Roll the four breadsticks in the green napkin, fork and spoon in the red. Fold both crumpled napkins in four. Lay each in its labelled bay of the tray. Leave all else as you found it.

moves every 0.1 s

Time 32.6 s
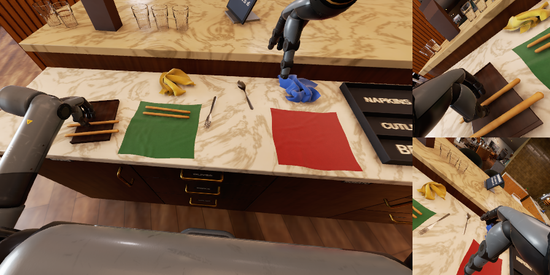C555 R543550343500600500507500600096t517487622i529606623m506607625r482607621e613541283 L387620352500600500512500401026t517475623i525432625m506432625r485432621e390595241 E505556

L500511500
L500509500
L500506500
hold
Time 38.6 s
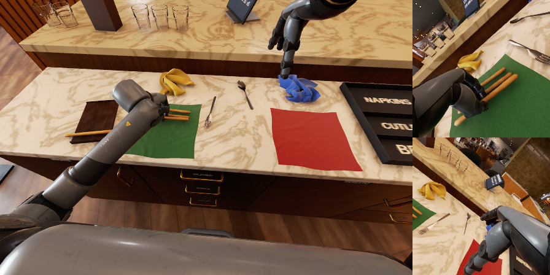C555 R543550343500600500507500600096t517487622i529606623m506607625r482607621e613541283 L457623359500600500488500401007t517466624i525442624m506442625r487445621e404603265 E505556

L500508500
L500508500500499500500
L500506500500499500500
L500503501500499500500
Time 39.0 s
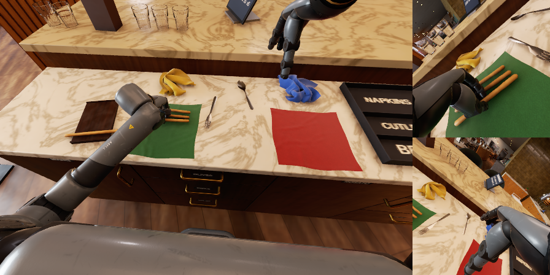C555 R543550343500600500507500600096t517487622i529606623m506607625r482607621e613541283 L457626359500600500490500401007t517466624i525442624m506442625r487445621e405604264 E505556

L500501503500499500500
L500501505500499500500
L501501507
L501501507
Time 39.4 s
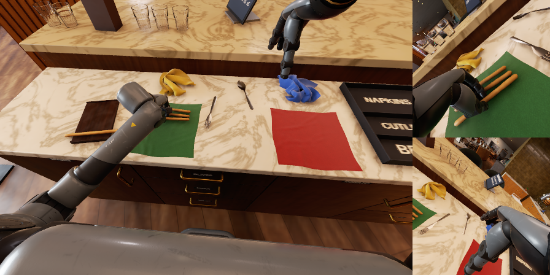C555 R543550343500600500507500600096t517487622i529606623m506607625r482607621e613541283 L457626362500600500491500400007t517466624i525442624m506442625r487445620e406604266 E505556

L500501505
L500501503
hold
hold
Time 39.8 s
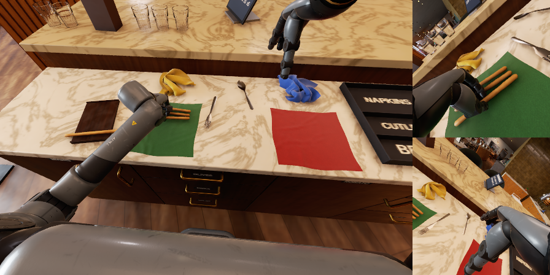C555 R543550343500600500507500600096t517487622i529606623m506607625r482607621e613541283 L457626363500600500491500400007t517466624i525442624m506442625r487445620e406604267 E505556

hold
Lt500496499i500502500m500501500
L500500500t500501500i500501500m500499500
L500499499i500499500r500499500
